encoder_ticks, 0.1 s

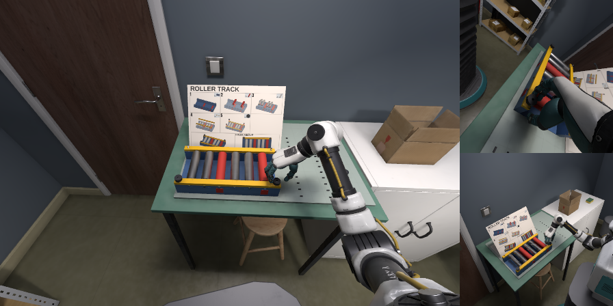R joints 22 31 100 69 -104 -56, 453 -282 99, 0 1 -100, 24 97 1, 37, tips 15 23 124, 25 77 126, 7 73 126, -10 40 66, -21 39 60. Torso joints 448. Base. Camera 69 -19 654, 69 -14 -71, -20 -98 0
2304,2399,3189,2838,870,1416,37,15,23,124,25,77,126,7,73,126,-10,40,66,-21,39,60,448,0,0,2048

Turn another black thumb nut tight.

2346,2346,3146,2778,848,1398,32,15,23,125,24,70,125,6,69,125,-10,40,66,-22,39,59,448,0,0,2047
